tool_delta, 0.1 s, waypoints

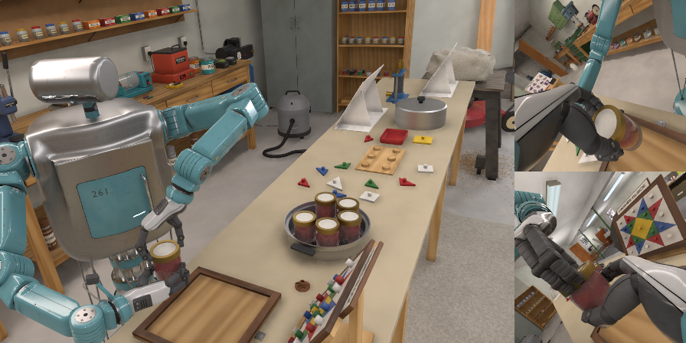R -278 649 814, 17 8 98, 99 -1 -17, 62, tips 15 9 125, 24 86 125, 6 86 125. L -276 590 818, 1 100 -1, 87 0 50, 65, tips 15 -5 124, 24 -86 126, 6 -86 125. Base. Camera 818, -4 44 90, 100 8 0

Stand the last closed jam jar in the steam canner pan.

R500498500499500500485t502535493i499481498m499482496 L502499500501500593486t502464494i498518498m499518496 B500500500
